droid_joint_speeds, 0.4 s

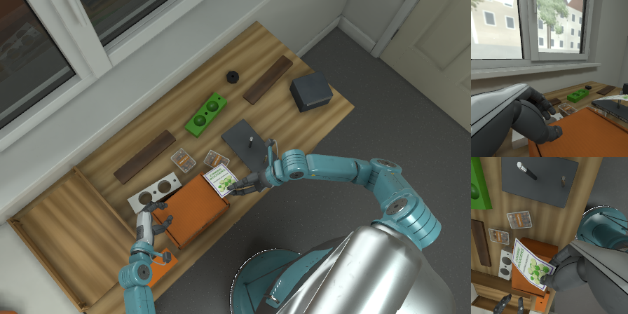R joints 20 35 -35 120 -127 65 -11, 431 -65 163, 50 85 -15, -17 -8 -98, 0, tips 16 42 124, 21 53 125, 4 52 125. L joints 31 41 -41 91 86 -30 5, 520 132 134, 0 -71 -70, -95 21 -21, 24, tips 15 -27 125, 21 -66 126, 4 -66 126. Torso joints 360. Base. Camera 257 155 1319, 20 -25 -95, -69 -72 4

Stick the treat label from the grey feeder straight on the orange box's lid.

[0.35, -0.61, -0.38, -0.50, -0.24, 0.11, 0.02, 1.00, 0.000, 0.000, 0.000, 0.000, 0.000, 0.000, 0.000, 0.000, 0.000, 0.00, 0.00, 0.00, 0.00, 0.00, 0.00, 0.00, 0.75, 0.000, 0.000, 0.000, 0.000, 0.000, 0.000, 0.000, 0.000, 0.000, 0.000, 0.000, 0.000, 0.000]
